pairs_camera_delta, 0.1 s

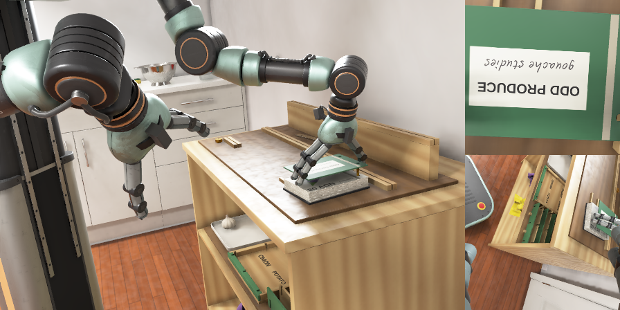R -91 17 617, 22 46 86, 51 -81 30, 126, tips 0 -75 146, 12 74 147, -12 74 147. L 224 38 976, -3 82 56, 92 -20 35, 126, tips 0 89 137, 12 -87 138, -12 -88 137. Base. Camera 390, -10 -96 -28

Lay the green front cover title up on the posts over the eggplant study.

R: position x=+0 y=+0 z=+0 | L: position x=+0 y=+4 z=+1 rotation rx=-0.6 ry=+0.0 rz=+0.3 thumb thumb_x=+0 thumb_y=-9 thumb_z=+5 index index_x=+0 index_y=+6 index_z=+3 middle middle_x=+0 middle_y=+8 middle_z=+5 | base forward=+0 left=+0 turn_left=+0.0
